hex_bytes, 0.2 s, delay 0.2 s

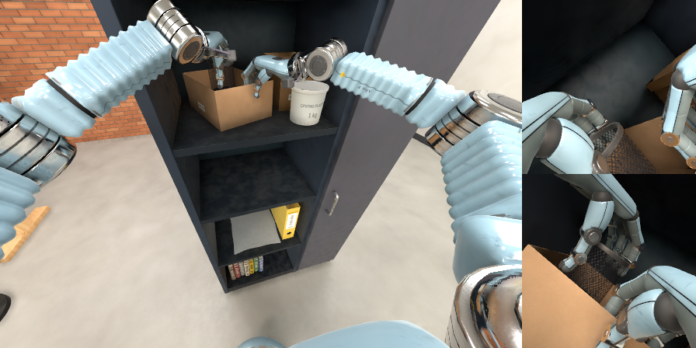R -22 171 598, -27 92 28, -65 -39 66, 1, tips 17 77 124, 24 94 126, 6 94 126, -11 92 122, -27 95 106. L -121 118 619, 2 91 42, -6 42 -91, 83, tips 16 -37 128, 25 -136 127, 6 -137 127, -11 -132 122, -27 -134 107. Camera 1576, 0 66 75, 100 0 0

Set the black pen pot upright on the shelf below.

800800800800800800FED8008008008008008008008008008008008008008008008008008008008008005E0800800800800800800800800800800800800800800800
